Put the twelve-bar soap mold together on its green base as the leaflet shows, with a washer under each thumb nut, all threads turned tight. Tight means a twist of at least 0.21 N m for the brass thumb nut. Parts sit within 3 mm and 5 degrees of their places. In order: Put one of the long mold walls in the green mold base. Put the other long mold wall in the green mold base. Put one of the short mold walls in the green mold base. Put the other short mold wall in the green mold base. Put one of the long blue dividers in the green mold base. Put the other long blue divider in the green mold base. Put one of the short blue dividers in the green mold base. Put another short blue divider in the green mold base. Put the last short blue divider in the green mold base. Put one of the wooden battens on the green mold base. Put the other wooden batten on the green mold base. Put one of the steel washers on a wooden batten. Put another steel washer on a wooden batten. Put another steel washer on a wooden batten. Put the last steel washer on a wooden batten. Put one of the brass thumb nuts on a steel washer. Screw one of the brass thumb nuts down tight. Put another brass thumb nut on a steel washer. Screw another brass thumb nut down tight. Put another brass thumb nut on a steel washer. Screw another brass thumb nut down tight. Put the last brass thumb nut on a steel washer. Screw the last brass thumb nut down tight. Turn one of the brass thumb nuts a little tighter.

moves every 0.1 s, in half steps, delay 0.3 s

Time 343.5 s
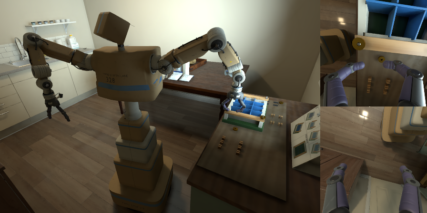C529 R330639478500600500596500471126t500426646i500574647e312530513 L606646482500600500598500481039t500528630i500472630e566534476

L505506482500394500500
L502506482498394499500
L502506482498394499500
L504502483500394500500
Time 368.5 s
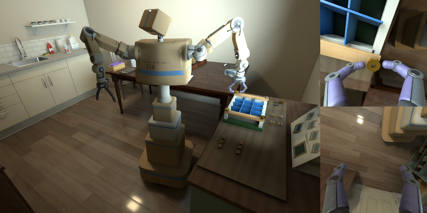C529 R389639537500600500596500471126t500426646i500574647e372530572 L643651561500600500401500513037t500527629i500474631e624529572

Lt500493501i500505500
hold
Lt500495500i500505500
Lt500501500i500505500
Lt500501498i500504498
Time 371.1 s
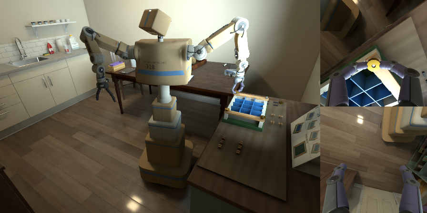C529 R389639537500600500596500471126t500426646i500574647e371530572 L643651561500600500597500524022t500520629i500481630e625528555

L501498503500618500500
L501498503500620500500
L499498502500620500500
L499498502500616500500
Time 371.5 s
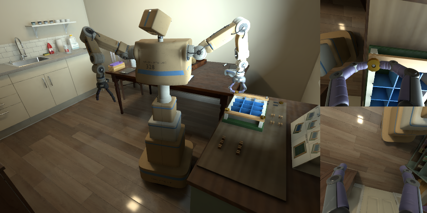C529 R389639537500600500596500471126t500426646i500574647e371530572 L643651561500600500582500443022t500520629i500481630e626528550

L501498503500616500500
L501498503498618499500
L499498502498618499500e501504488
L498498503500620500500
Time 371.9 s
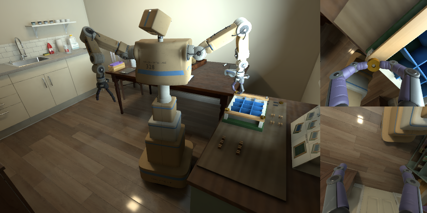C529 R389639537500600500596500471126t500426646i500574647e371530572 L643652561500600500509500400022t500520629i500481630e626530545

L501498503500618500500
L501498503500618500500
L499498502500610500500
L499498502500570500500
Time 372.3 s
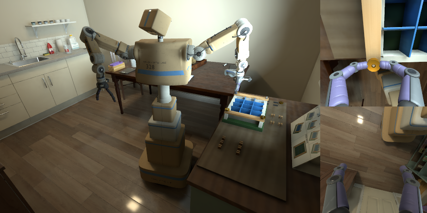C529 R389639537500600500596500471126t500426646i500574647e372530572 L643652561500600500431500428022t500520629i500481630e626531542

hold
L499496502500504500500
hold
hold
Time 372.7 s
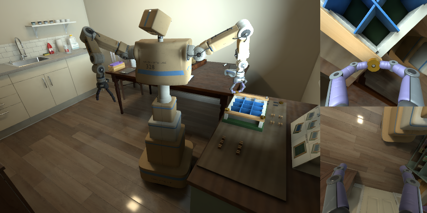C529 R389639537500600500596500471126t500426646i500574647e371530572 L643652561500600500402500482022t500520629i500481630e626532540

L499498504498498499500t500492496i500515492
L499498504498488499500t500497499i500506498
L499498502500452500500t500501500i500499500
L499498502500412500500t500503500i500497500
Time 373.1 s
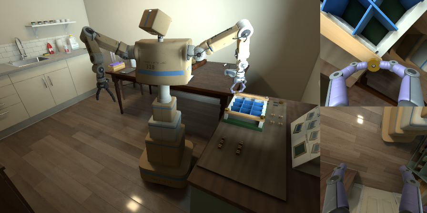C529 R389639537500600500596500471126t500426646i500574647e371530572 L643652561500600500401500483022t500520629i500481630e626532540

L499498502500390500500t500505500i500496500
L498498503500386500500t500506500i500495500
L499498504500384500500t500504500i500495500
L501498503500382500500t500501500i500497500e499490526
